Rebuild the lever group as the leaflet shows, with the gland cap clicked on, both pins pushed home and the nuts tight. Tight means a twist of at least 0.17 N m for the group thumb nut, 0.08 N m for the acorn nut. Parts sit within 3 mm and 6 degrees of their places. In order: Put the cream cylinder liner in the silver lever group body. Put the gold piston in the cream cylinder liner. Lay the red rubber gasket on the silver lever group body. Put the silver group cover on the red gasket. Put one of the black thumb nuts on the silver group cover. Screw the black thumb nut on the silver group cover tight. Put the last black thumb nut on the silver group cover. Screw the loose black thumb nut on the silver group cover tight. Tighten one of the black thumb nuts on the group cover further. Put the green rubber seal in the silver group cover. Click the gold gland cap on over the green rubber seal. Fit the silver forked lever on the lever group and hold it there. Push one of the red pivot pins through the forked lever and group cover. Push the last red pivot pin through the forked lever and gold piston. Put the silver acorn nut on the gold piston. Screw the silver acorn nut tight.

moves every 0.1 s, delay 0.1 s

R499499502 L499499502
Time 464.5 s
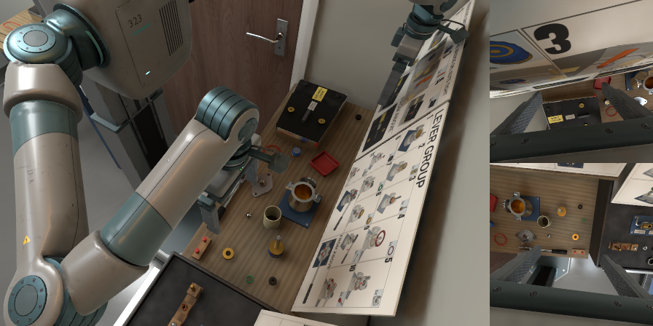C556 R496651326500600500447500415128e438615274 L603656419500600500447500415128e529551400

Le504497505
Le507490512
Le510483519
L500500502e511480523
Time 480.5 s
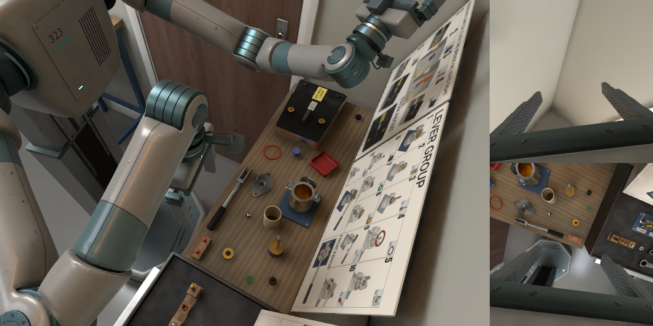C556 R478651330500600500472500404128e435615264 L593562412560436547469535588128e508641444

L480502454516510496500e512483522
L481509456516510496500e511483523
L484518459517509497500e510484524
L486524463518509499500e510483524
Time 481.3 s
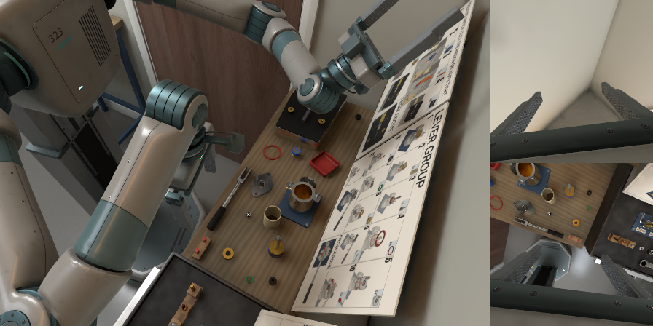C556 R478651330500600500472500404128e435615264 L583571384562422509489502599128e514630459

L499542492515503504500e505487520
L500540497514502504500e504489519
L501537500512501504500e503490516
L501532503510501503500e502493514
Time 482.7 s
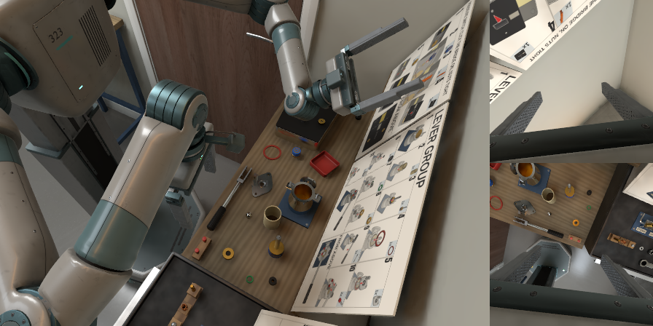C556 R478651330500600500472500404128e435615264 L583597381568429483495472596128e517623473

L499499498501501500500
L498498494503502499500
L496498487506504499500e500501500
L495498481509506499500e500502501
L493499474511508499500e499503503
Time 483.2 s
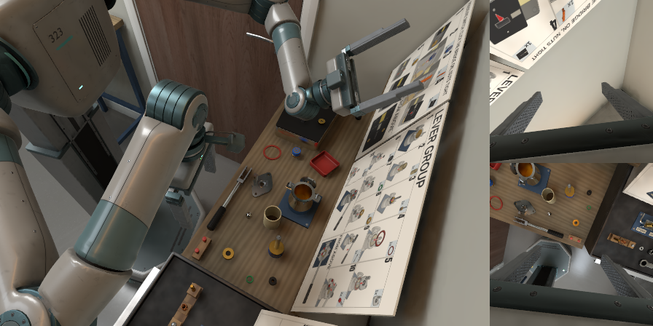C556 R478651330500600500472500404128e435615264 L583597379567429480496470595128e517623473

L490500468514509499500e499502504
L487501463517511498500e499502506
L483503458520512497500e499501508
L479506456523513496500e500500507
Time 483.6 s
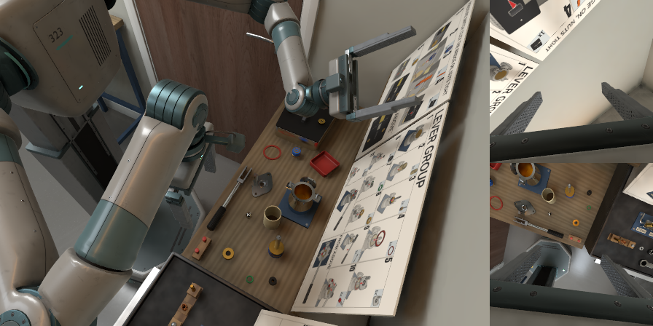C556 R478651330500600500472500404128e435615264 L581597370564432464504457590128e516623474

L475510455525514495500e500499508
L472514456526514494500e499500510
L470519458527515493500e499500510
L467523461528514492500e499500510
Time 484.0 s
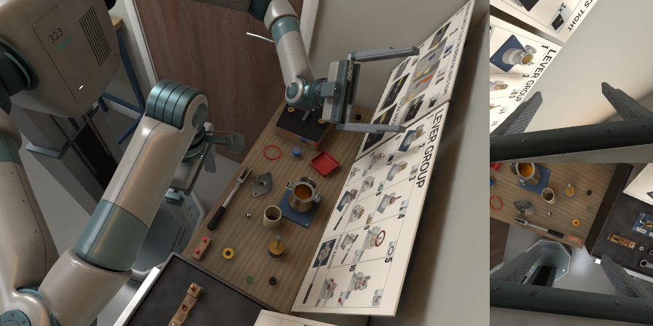C556 R478651330500600500472500404128e435615264 L574600355554442439514434574128e516624477

L466528466529514491500e499499510
L466531471529513491500e499499510
L468534477529513491500e499499510
L469535483528512491500e499499509
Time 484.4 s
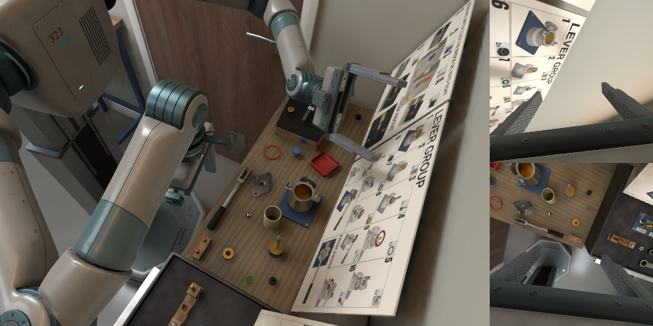C556 R478651330500600500472500404128e435615264 L564608343539461416516414548128e516624481

L472536489526510491500e499499509
L475534495524509491500e499499508
L478532498522508492500e499500507
L482528501519507493500
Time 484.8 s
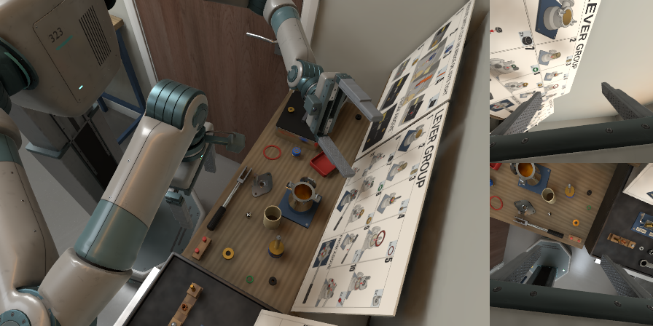C556 R478651330500600500472500404128e435615264 L555620338525485404511402519128e515623484

L484524502516506494500
L487518503513505495500
L489513503510503496500
L492507503e499504501
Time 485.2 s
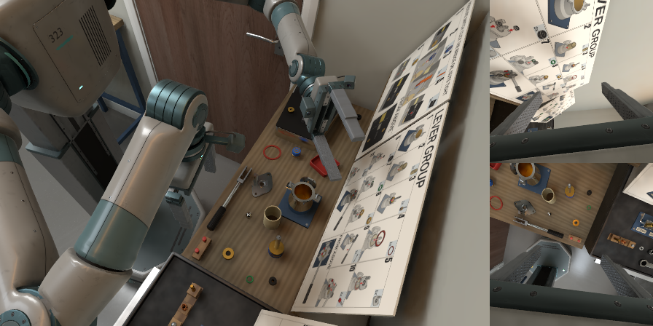C556 R478651330500600500472500404128e435615264 L551629338518502402504400499128e515622486

L494503502503501499500e499505499
Le498509498
hold
hold
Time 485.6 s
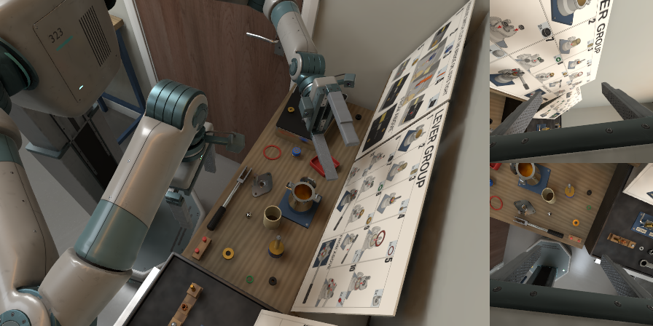C556 R478651330500600500472500404128e435615264 L550632339516507402502400493128e515623487

hold
hold
L495499500
L491503499503501499500e501500497
L485509498507503498500e502495497
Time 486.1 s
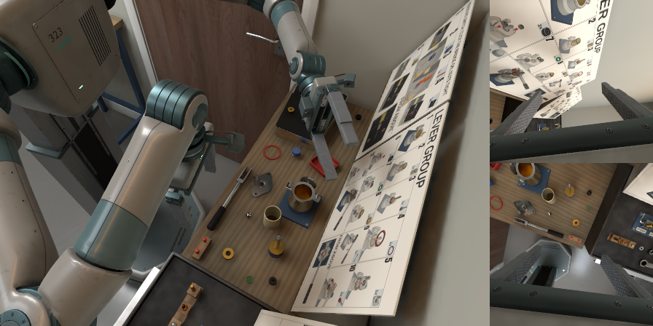C556 R478651330500600500472500404128e435615264 L550632339516507402502400493128e515622487

L476518497512506496500e503489497
L468527499518509495500e505478496
L461537504524512493500e507468493
L457546512529514492500e507462493
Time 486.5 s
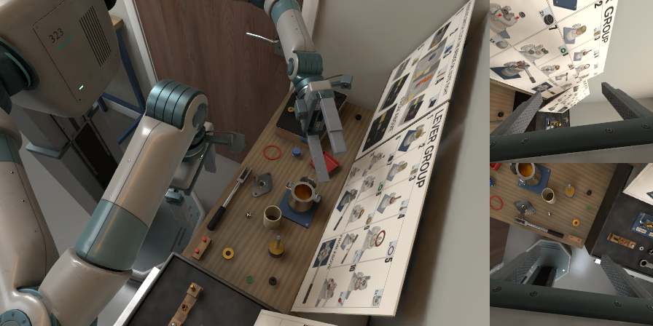C556 R478651330500600500472500404128e435615264 L543638338510520403497402479128e517616486

L457553524534515491500e506458494
L460558539537516490500e505454493
Re501502501 L465560555541516490500e503449495
L471559570543516490500e501445496
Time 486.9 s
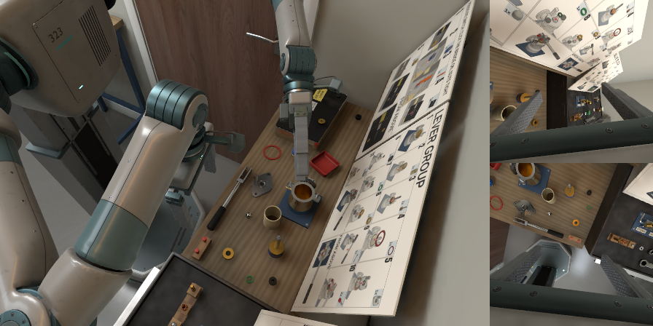C556 R478651330500600500472500404128e435615264 L532653343500549413484414452128e518605485

L479552584544515490500e499446494
L487543594543514491500e496445498
L493533600542512492500e494447499
L498522600539510493500e493452498
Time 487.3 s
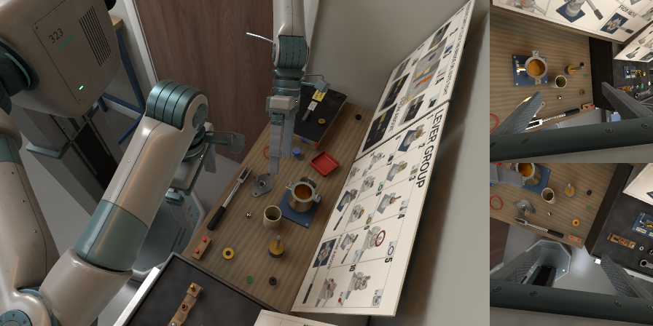C556 R478651330500600500472500404128e435615264 L524671367495583445465447423128e518587485

L501512595536508494500e492456498
L502504584531506495500e492463497
L502499570526504497500e493470497
L501497553519502498500e495479497
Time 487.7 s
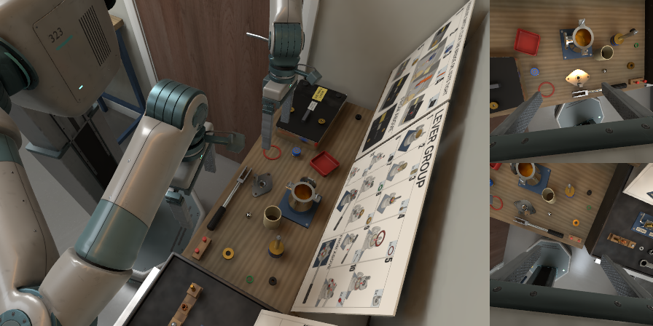C556 R478651330500600500472500404128e435615264 L524677398499598482455483413128e515572486

L501496534513501499500
L500498518
hold
hold
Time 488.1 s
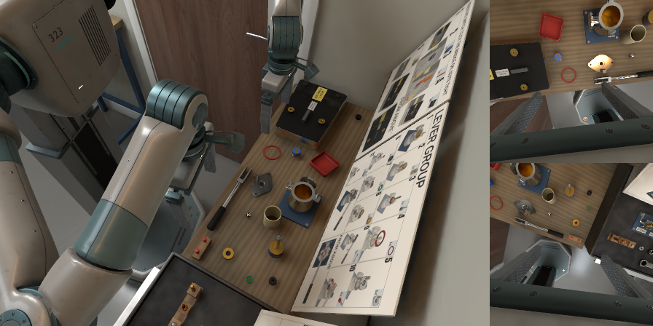C556 R478651330500600500472500404128e435615264 L524676412500600499453499412128e514566485

hold
L499499501
hold
hold
L499499500
hold
hold
L499499500
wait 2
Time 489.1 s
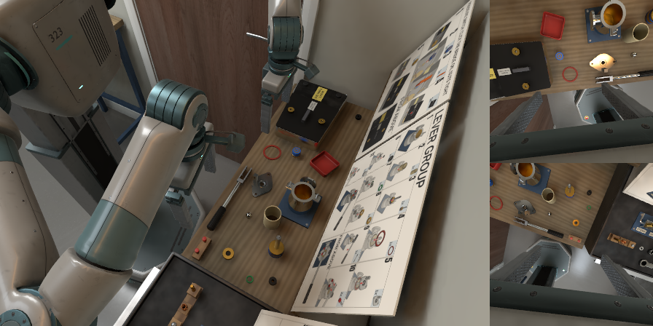C556 R478651330500600500472500404128e435615264 L524676412500600500453500412128e514566485

R511512506500502500460e505495502
R524526511500503500460e510488504
R535538515500505500460e517486509
R540543516500505500500e521494513
R542545517500505499460
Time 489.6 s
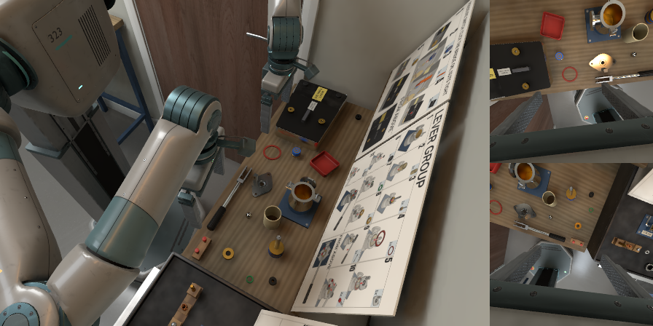C556 R483658333499600500469500405113e438612265 L524676412500600500453500412128e514566485

R542546517500505499460
R542546518500505498460
R541546518500506498460
R542546518500506498500
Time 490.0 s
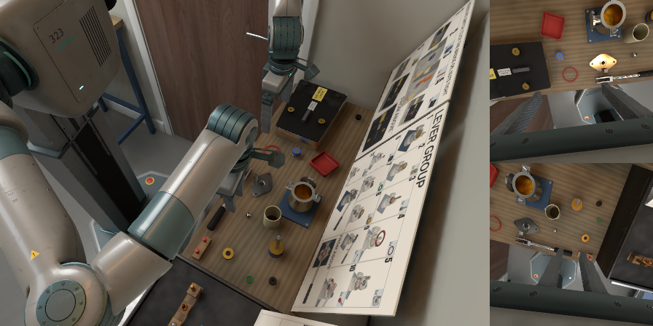C556 R497672338499600500464499407033e446616272 L524676412500600500453500412128e514566485

R542546518500506499500
R542547517500505499500
R541547517500505499500
R535546515500505499500
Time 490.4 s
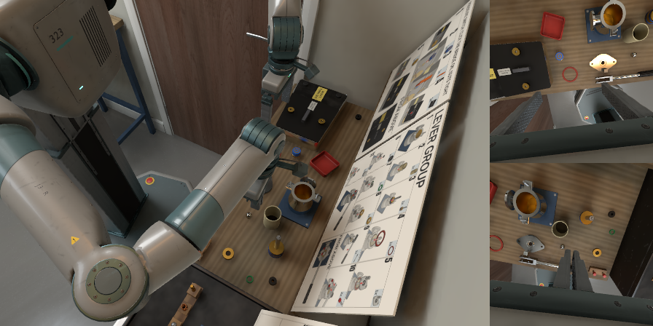C556 R513690344499600500457499410005e456626284 L524676412500600500453500412128e514566485

R528542512500504498500
R516530508500503498500
R507516504
hold
